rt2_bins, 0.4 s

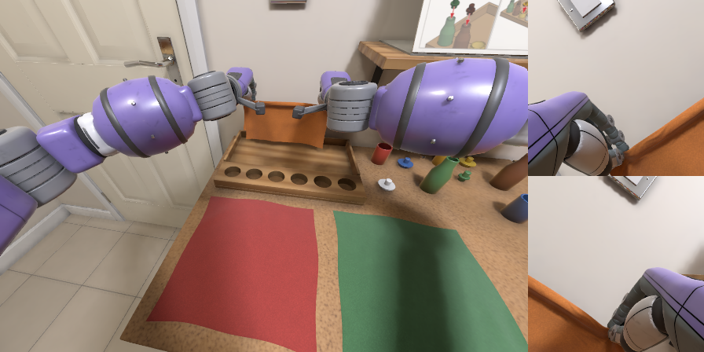R 739 -76 167, 67 -2 -74, 74 -2 67, 0, tips 14 47 122, 18 56 126, 4 54 124, -12 50 122. L 745 128 166, 66 -2 -75, -75 2 -66, 0, tips 15 -48 121, 24 -54 125, 5 -56 124, -12 -51 122. Base. Head 8 42. Camera 214 12 361, 74 10 -67, 14 -99 0

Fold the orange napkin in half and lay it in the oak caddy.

0 146 128 123 128 128 128 255 128 128 128 128 128 128 128 128 128 128 128 128 146 129 123 129 127 128 255 128 128 128 128 128 128 128 128 128 128 128 128 128 128 128 128 128
